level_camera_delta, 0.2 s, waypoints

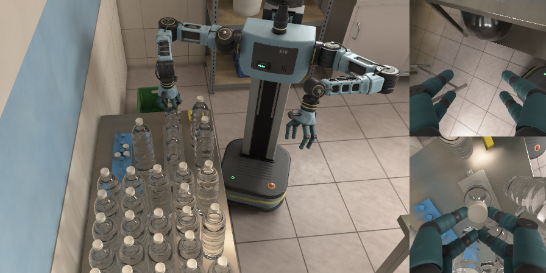R -148 1142 1270, 0 100 0, 94 0 -35, 22, tips 18 -19 130, 19 19 130, -19 5 126, -19 -4 125. L 387 1078 1012, -17 91 -38, -46 27 85, 71, tips 19 43 131, 19 -44 131, -19 -44 131, -19 44 131. Base. Camera 1371, 1 72 69, 100 -1 0

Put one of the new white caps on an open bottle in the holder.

R491505507499573500485t500527487i500458469m500474481r500525481 L499500500500500500499t500500500i500500500m500500500r500500500
